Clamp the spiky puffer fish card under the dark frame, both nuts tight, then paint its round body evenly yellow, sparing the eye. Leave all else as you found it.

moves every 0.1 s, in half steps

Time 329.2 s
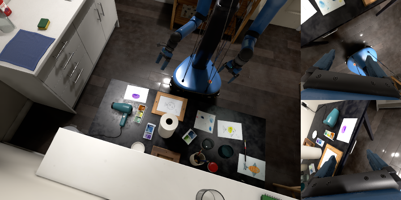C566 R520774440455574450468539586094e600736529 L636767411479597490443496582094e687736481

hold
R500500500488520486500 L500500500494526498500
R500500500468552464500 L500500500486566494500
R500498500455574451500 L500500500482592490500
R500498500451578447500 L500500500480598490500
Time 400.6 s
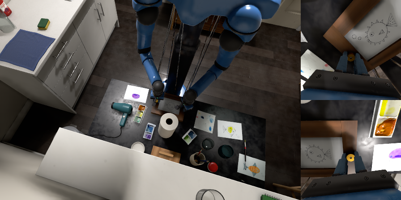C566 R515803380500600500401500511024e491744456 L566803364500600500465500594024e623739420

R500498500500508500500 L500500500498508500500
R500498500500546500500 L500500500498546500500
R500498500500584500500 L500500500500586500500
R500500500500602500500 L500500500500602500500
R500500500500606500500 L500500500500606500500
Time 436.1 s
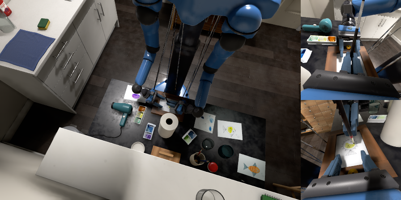C566 R527803376583549473469500405060e507742459 L534789371423544547552500585009e604743417

L508500500
L508500504
L506500508
L504500510
L506500512
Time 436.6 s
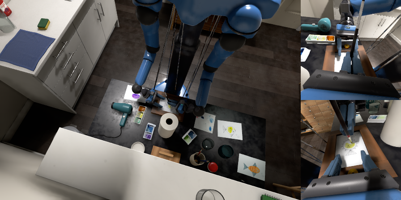C566 R527803376583549473469500405060e507742459 L536789373423544547552500585009e605742419

L508500512
L508500510
L510500504
L512502502
L512502498
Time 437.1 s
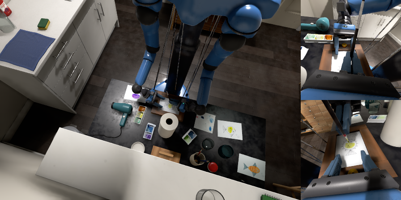C566 R527803376583549473469500405060e507742459 L539790375423544547552501585009e604742421

L512500496
L510500496
L508500496
L508502500
L506502502
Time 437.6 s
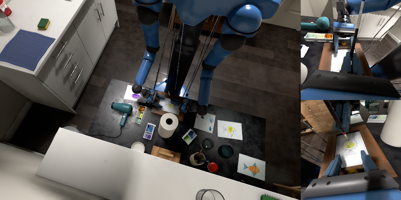C566 R527803376583549473469500405060e507742459 L542790374423544547552500585009e603742422

L504500506
L502500510
L498500514
L494500514
L490500514
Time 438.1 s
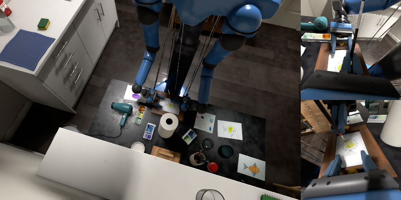C566 R527803376583549473469500405060e507742459 L542789378423544547552500585009e604741424

L488500516
L484500514
L482500510
L480500506
L480500502
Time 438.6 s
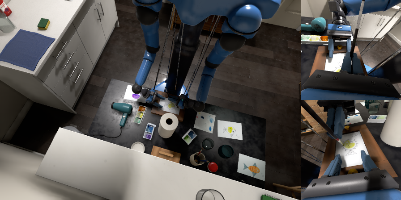C566 R527803376583549473469500405060e507742459 L537790381424544547552500585009e608740425

L480500498
L480500494
L482500488
L484500484
L486500484
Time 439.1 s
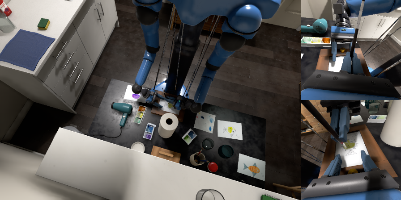C566 R527803376583549473469500405060e507742459 L532790379424544547552500585009e609741421

L488500482
L492500478
L496500478
L502500478
L506500480
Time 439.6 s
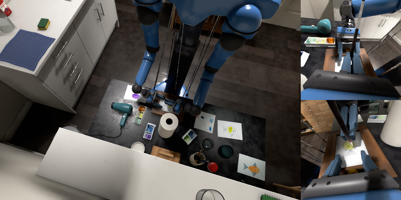C566 R527803376583549473469500405060e507742459 L531789373423544547552500585009e607743417

L508500482
L512502482
L516502484
L518500488
L518500494
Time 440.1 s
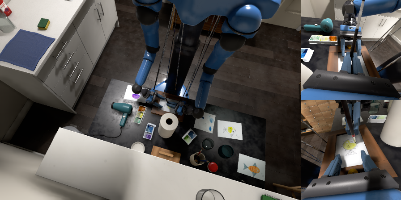C566 R527803376583549473469500405060e507742459 L535789369423544547552500585009e604743415

L518500498
L518500500
L518500504
L516500506
L514500508
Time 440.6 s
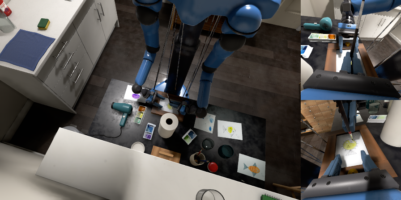C566 R527803376583549473469500405060e507742459 L540789370423544547552500585009e602743418

L510502510
L506502510
L504500510
L500500512
L494500512
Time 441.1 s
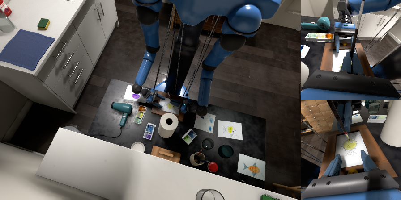C566 R527803376583549473469500405060e507742459 L541789373423544547552500585009e603742421

L492500510
L496494506
L498484500
L502468490
L506456484
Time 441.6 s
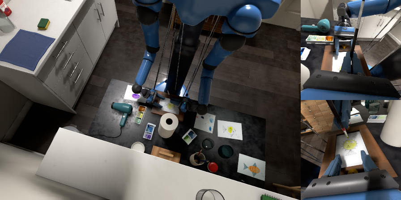C566 R527803376583549473469500405060e507742459 L541784373423544546552500585009e604742422

L506468486
hold
hold
hold
L478512508
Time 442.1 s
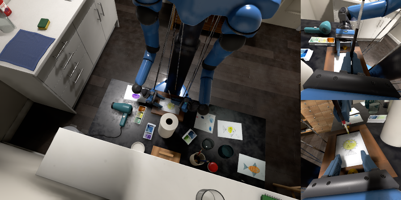C566 R527803376583549473469500405060e507742459 L541782372423544547552500585009e603742422

L458524517
L458530519
L466530512
L480522506
L494514502
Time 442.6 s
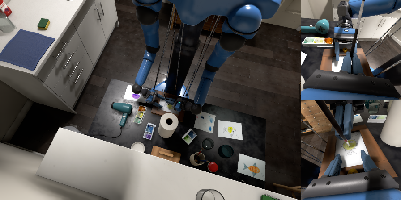C566 R527803376583549473469500405060e507742459 L532789376424544547552500585009e608742419

L504508506
L512502514
L516500516
L516500512
L516500506
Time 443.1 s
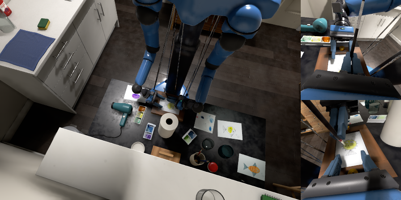C566 R527803376583549473469500405060e507742459 L536789379423544547552500585009e608741423

L516500500
L516502496
L516500492
L514500488
L512500486
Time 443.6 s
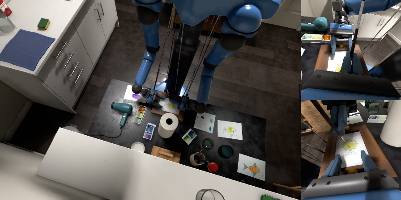C566 R527803376583549473469500405060e507742459 L540789378423544547552500585009e605741424

L508502488
L504502492
L500500492
L496500494
L492500498
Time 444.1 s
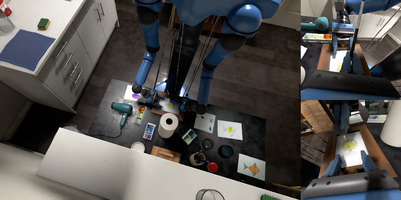C566 R527803376583549473469500405060e507742459 L540790376424544547552500585009e604741423

L490500500
L488500498
L486500496
L486500492
L488500490
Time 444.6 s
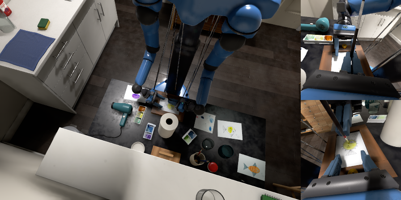C566 R527803376583549473469500405060e507742459 L537789375424544547552500585009e605742421

L492500488
L496500484
L500500484
L504500484
L504500486
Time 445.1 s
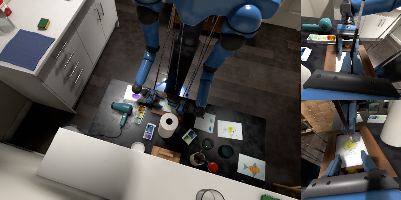C566 R527803376583549473469500405060e507742459 L537789371423544547552500585009e604743418

L502502488
L500502492
L496500494
L492500496
L488500498
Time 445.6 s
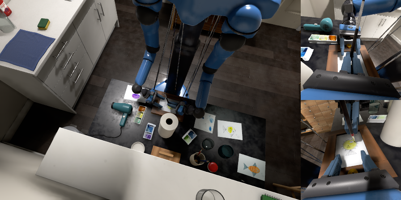C566 R527803376583549473469500405060e507742459 L536790370423544547552500585009e603743416

L486500500
L484500504
L484500510
L484500512
L488500516
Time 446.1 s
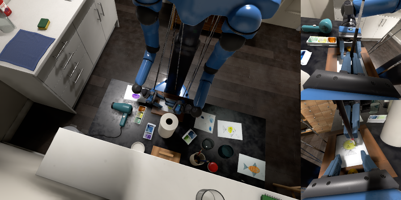C566 R527803376583549473469500405060e507742459 L532790371424544547552500585009e605743416

L490500518
L494500520
L498500520
L504500520
L508500518
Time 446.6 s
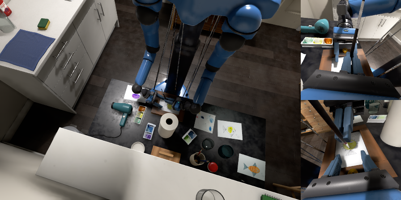C566 R527803376583549473469500405060e507742459 L531789378423544547552500585009e608742419

L510500518
L514500516
L516500510
L518500508
L520500504
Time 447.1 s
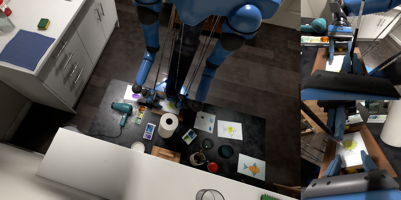C566 R527803376583549473469500405060e507742459 L536789381423544547552500585009e609740424

L520502500
L520502496
L520500492
L518500488
L514500484
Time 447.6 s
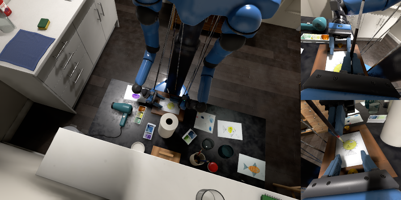C566 R527803376583549473469500405060e507742459 L541789379423544547552500585009e605740426

L512500480
L508502478
L504502478
L500500478
L494500478
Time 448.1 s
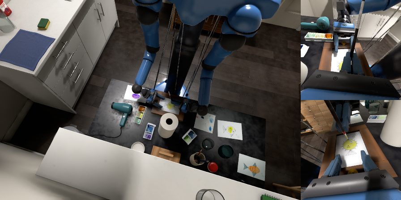C566 R527803376583549473469500405060e507742459 L542789373423544547552500585009e602742422

L492500480
L490500484
L488500486
L488500492
L488500494
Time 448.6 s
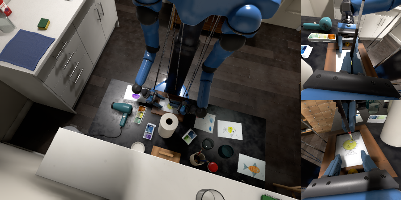C566 R527803376583549473469500405060e507742459 L539790370424544547552500585009e602743418

L488500498
L490500500
L490500504
L490500506
L494494504
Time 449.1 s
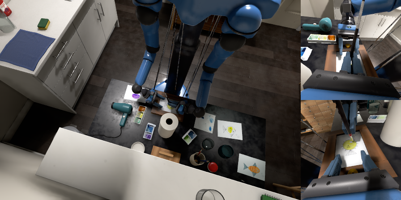C566 R527803376583549473469500405060e507742459 L537790371424544547552500585009e604743417

L502484502
L518466504
L530456508
L522470506
hold
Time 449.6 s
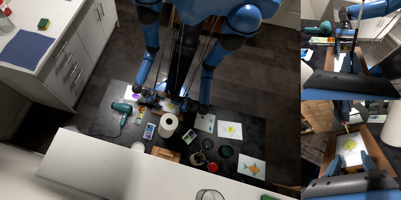C566 R527803376583549473469500405060e507742459 L541782372423544546552500585009e603742422

hold
hold
L478512512
L458524527
L454528531
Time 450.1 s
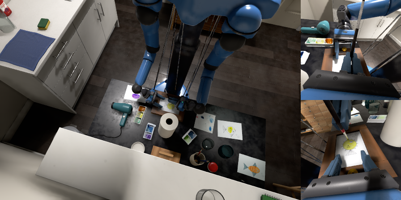C566 R527803376583549473469500405060e507742459 L535785376424544547553500585009e606741422

L462528524
L478524512
L494516504
L506508504
L512502510
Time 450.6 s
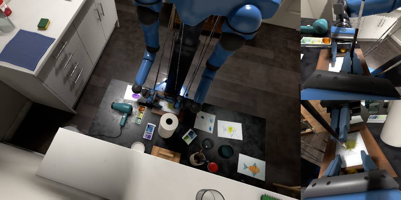C566 R527803376583549473469500405060e507742459 L532790379423544547552500585009e609741421

L516500510
L518500506
L516500502
L512500498
L510502494
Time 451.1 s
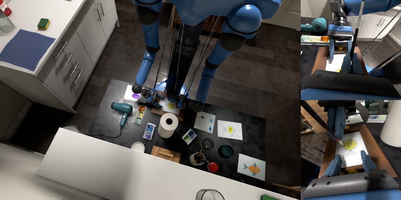C566 R527803376583549473469500405060e507742459 L537789380423544547552500585009e608740424

L508502492
L504500488
L500500486
L494500486
L490500488
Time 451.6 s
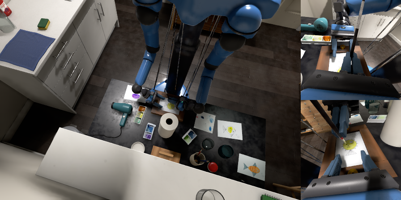C566 R527803376583549473469500405060e507742459 L537790378423544547552500585009e606741423

L486500486
L484500484
L482500484
L482500486
L490494490
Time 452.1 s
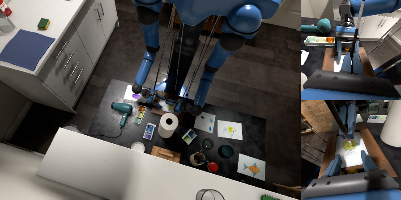C566 R527803376583549473469500405060e507742459 L532789374424544547552500585009e606742418

L502484496
L534468494
L560456491
L544470493
L516490498
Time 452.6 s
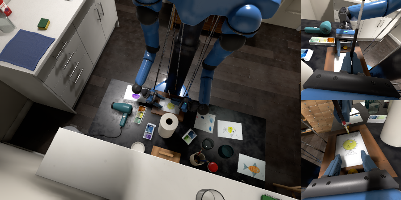C566 R527803376583549473469500405060e507742459 L541782372423544546552500585009e603742422

hold
hold
R500494500 L502474464494496498500
R500480500 L503452426488490496500
R500468500 L511454406486484492500
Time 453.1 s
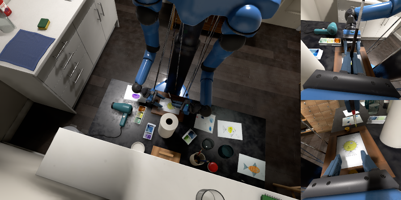C566 R527801376582550473469500405060e507742460 L542775362422549540548504588009e601743418

R502464502500500500534 L521468400486480492500
R504448508 L533478398488474490500
R506434516 L543482403490470488500
R508430528 L553484413494468488500
R510434538 L561488423496466490500
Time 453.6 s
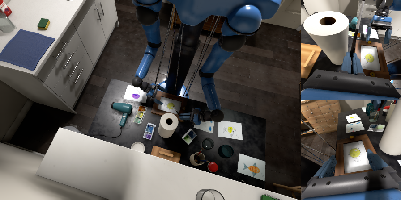C566 R529785380582550473468500405094e510739467 L553770336420559515524509597009e597745407

R513434540 L567492431498464490500
R514440536 L569494439500464490500
R510462522 L573496443502464492500
R504488508 L575498447504464492500
L579502451506464490500
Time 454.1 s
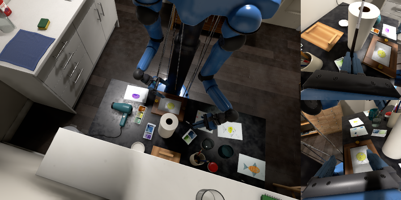C566 R531774387582550473469500405094e514735476 L573768320425565489491506599009e595746402

L581504453508466490500
L583506457508466490500
L586506461510466488500
L588508465510468486500
L586512469512468484500
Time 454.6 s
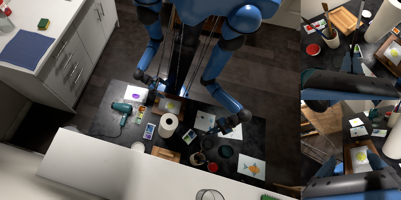C566 R531775387582550473469500405094e514735475 L594769309437573475464501593009e597746394

L584514471514468482500
L584516473514470482500
L580518475514472484500
L578520477516472484500
L578520479516472484500
